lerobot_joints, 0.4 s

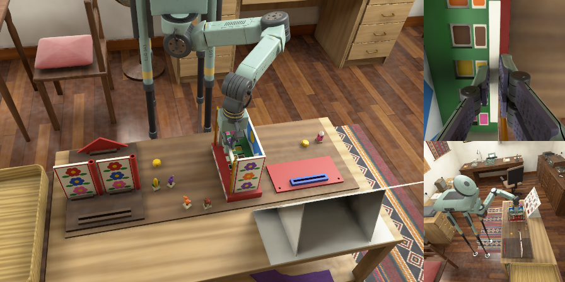R joints -72 107 85 110 72 89 -42, 664 118 896, -1 -1 -100, 7 -100 1, 9. Torso joints 612. Base. Camera 1439 -100 1782, -66 14 -74, 15 99 5
{"j1.pos": -72.3, "j2.pos": 106.9, "j3.pos": 84.8, "j4.pos": 110.1, "j5.pos": 71.6, "j6.pos": 89.3, "j7.pos": -42.2, "grip.pos": 8, "t1.pos": 612.2, "forward.pos": 0.0, "left.pos": 0.0, "turn_left.pos": 0.0}

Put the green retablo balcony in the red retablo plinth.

{"j1.pos": -72.4, "j2.pos": 106.4, "j3.pos": 85.5, "j4.pos": 110.6, "j5.pos": 72.4, "j6.pos": 88.7, "j7.pos": -42.3, "grip.pos": 0, "t1.pos": 612.2, "forward.pos": 0.0, "left.pos": 0.1, "turn_left.pos": 0.0}
